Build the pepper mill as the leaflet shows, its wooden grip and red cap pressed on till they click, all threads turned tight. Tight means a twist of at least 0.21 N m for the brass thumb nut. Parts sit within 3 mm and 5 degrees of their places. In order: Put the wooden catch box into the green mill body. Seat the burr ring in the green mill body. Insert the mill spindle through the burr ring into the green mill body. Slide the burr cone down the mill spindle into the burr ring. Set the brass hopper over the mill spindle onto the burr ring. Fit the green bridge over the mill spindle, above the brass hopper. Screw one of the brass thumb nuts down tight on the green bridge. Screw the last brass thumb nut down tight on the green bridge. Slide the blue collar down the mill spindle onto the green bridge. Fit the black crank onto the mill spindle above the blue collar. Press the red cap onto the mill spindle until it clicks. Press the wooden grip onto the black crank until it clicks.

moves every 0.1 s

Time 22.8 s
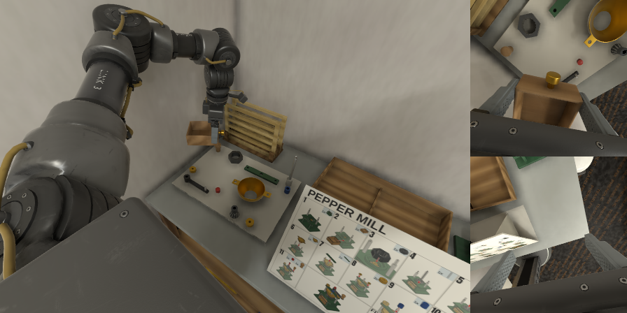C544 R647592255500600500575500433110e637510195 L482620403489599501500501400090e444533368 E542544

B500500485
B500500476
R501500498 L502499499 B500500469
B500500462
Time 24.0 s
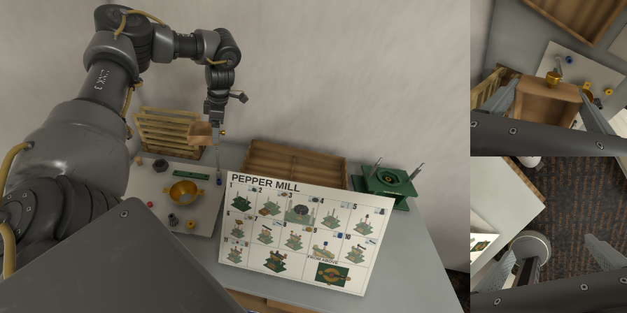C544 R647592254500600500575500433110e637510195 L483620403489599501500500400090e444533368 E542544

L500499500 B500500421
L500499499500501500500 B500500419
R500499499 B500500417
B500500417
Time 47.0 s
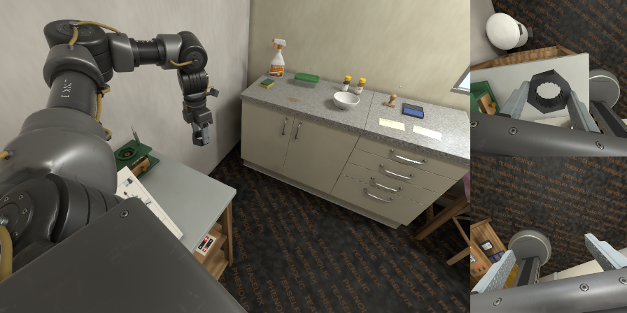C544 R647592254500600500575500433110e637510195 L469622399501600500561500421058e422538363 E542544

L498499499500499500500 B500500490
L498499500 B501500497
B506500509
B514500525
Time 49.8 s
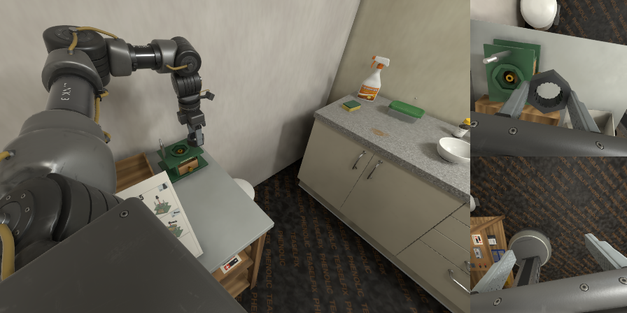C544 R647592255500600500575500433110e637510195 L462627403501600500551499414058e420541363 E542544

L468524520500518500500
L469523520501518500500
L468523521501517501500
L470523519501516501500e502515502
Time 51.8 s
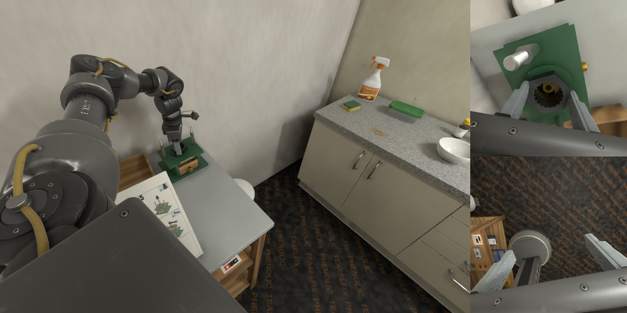C544 R647592255500600500575500433110e637510195 L442651416500600500514500401058e422555364 E542544

L500499499
hold
hold
L500500500500500500514
hold
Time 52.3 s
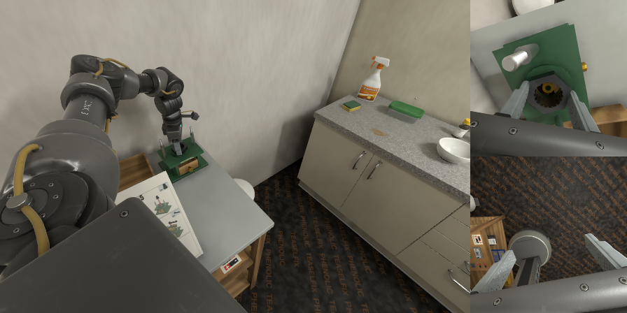C544 R647592255500600500575500433110e637510195 L442651416500600500514500401058e422555364 E542544

hold
hold
hold
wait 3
L500484500
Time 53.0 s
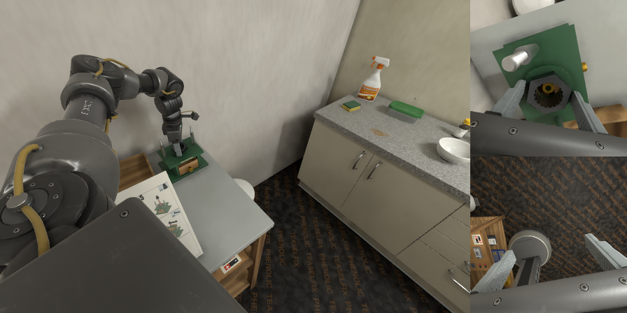C544 R647592255500600500575500433110e637510195 L442651416500600500514500401072e422555365 E542544

L500467500
L500455499
L501451498500501500500
L508454497500507500500
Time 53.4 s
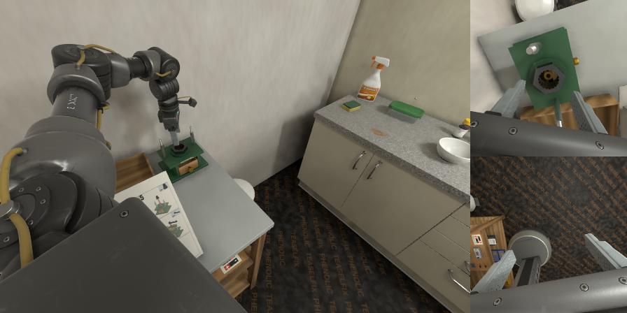C544 R647592255500600500575500433110e637510195 L442633416501600500513500401072e418548363 E542544

L516464494500515501500e504481500
L524478492499522501500e508483501
L529490491499526501500
L530497490500527500500
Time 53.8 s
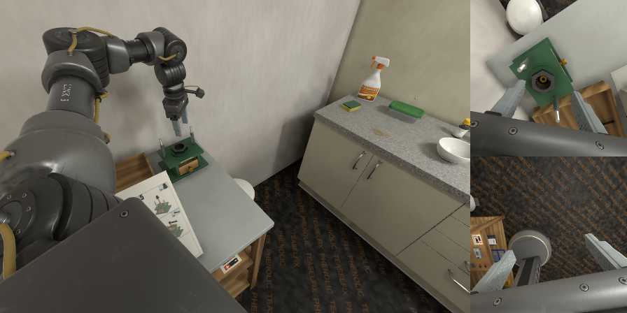C544 R647592255500600500575500433110e637510195 L451623413500600500484500401072e421541363 E542544

L530498490500527500500
L527497490500525500500
L523497492500521500500
L514498495500513500500
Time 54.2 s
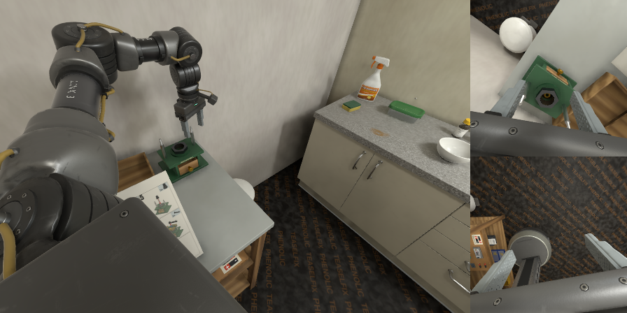C544 R647592255500600500575500433110e637510195 L463621409499600501449500414072e425539364 E542544

L505500498
hold
hold
hold
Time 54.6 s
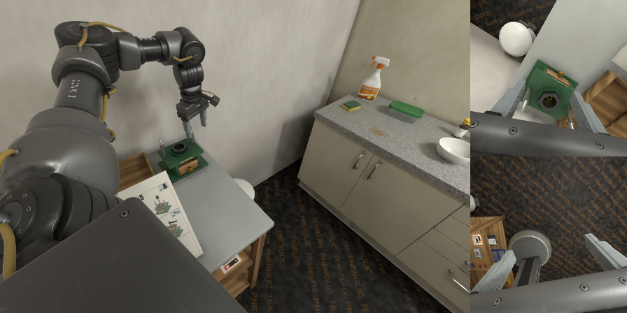C544 R647592255500600500575500433110e637510195 L464622409499600500445500416072e426539365 E542544

hold
B500500502
B500500509
B500500519
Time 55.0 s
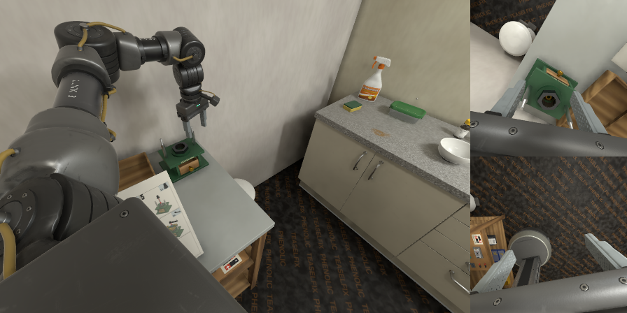C544 R647592255500600500575500433110e637510196 L464621409499600500445500416072e425539364 E542544

B500500530
R498499502 L497501500 B500500539
B500500548
L498500500 B500500555
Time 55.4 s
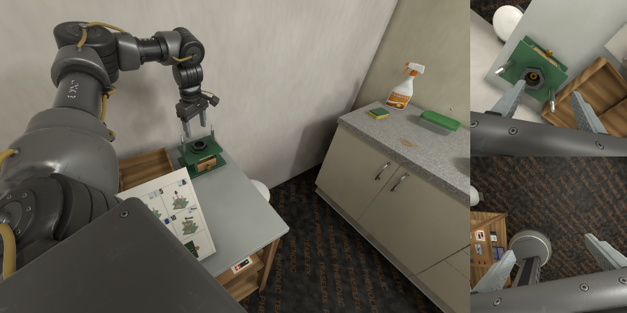C544 R647592255500600500575500433110e637510195 L464622409499600500445500416072e425539365 E542544

B500500561
R500500500 L499499500 B500500568
B500500572
R499499501 B500500576
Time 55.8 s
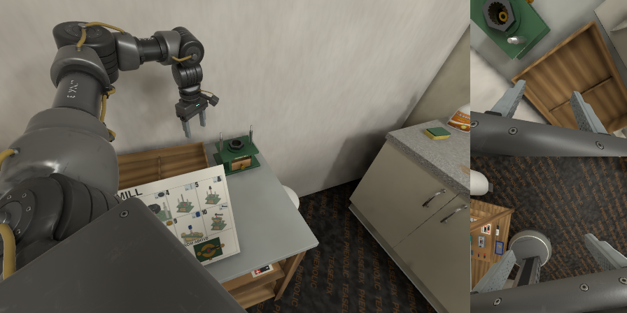C544 R647592255500600500575500433110e637510196 L463621409499600500445500416072e425539365 E542544

B500500579
B500500580
L499500499 B500500580
B500500579
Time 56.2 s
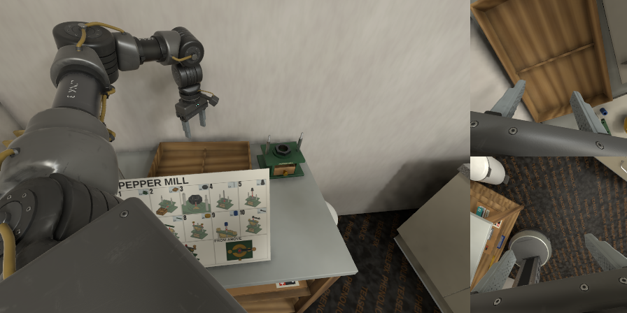C544 R647592255500600500575500433110e637510196 L463622409499600500445500416072e425539364 E542544

B500500576
B499500571
B499500565
L501499499 B500500559
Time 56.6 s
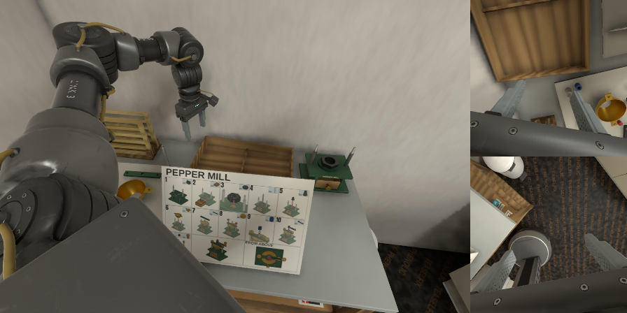C544 R647592255500600500575500433110e637510199 L463622409500600500445500416072e421539362 E542544

B500500552
R501501499 L502499500 B500500543
B500500535
B500500526
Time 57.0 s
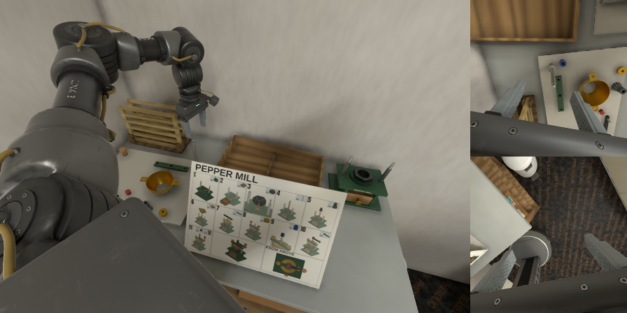C544 R647592255500600500575500433110e637510196 L464622409500600500445500416072e425539364 E542544

R500500498 L501499499 B500500516
R501500497 L502499499
hold
hold
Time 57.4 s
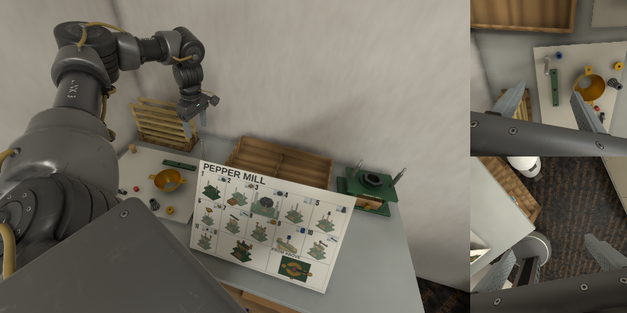C544 R647592255500600500575500433110e637510195 L464621409500600500445500416072e426539365 E542544

R500500500
hold
hold
hold
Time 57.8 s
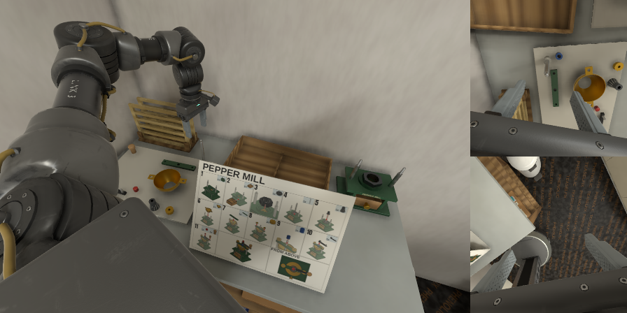C544 R647592255500600500575500433110e637510195 L464621409499600500445500416072e425539365 E542544

hold
hold
L503507500500507500480
L505515500500514500460
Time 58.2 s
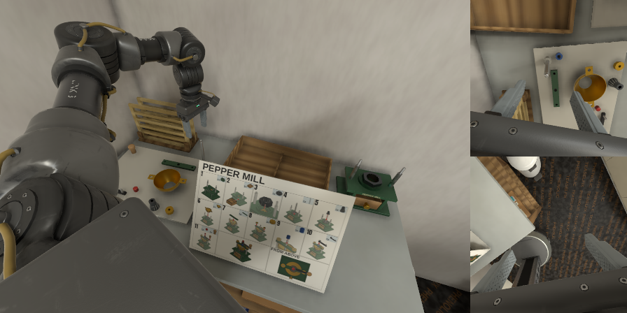C544 R647592255500600500575500433110e637510195 L465622409499600500442500418071e426539365 E542544

L506517501500516499500
L506514501499514499500
L503508500500508500500
L501503499
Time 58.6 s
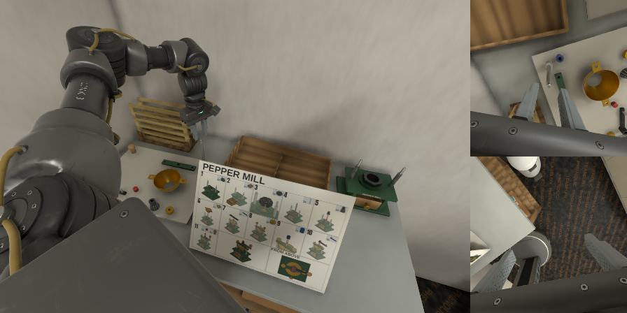C544 R647592255500600500575500433110e637510195 L467629409500600500427500431032e428541366 E542544

L500500499
hold
hold
hold
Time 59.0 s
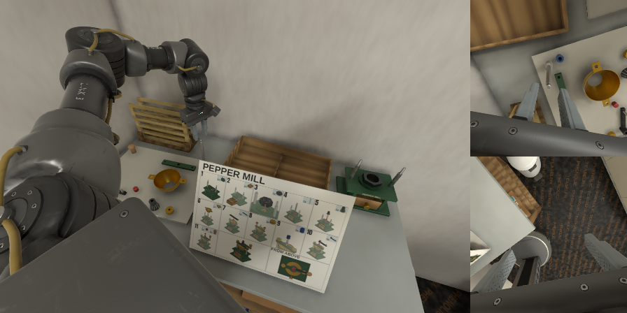C544 R647592255500600500575500433110e637510195 L467629409500600500427500431032e428542366 E542544

L500512500
L500524500499500500500
L499530500
L500530501
